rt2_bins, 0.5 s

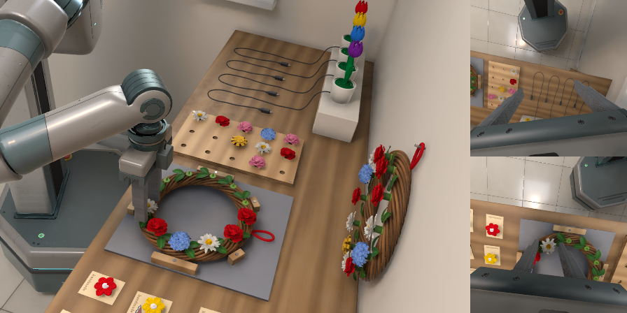R 299 -580 56, 0 -1 -100, 34 94 -1, 50. L 441 -10 313, 0 0 -100, 0 100 0, 128. Camera 346 -1194 728, 14 75 -65, 99 -8 12

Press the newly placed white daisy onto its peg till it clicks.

0 128 128 143 128 128 128 156 128 128 128 128 128 128 0
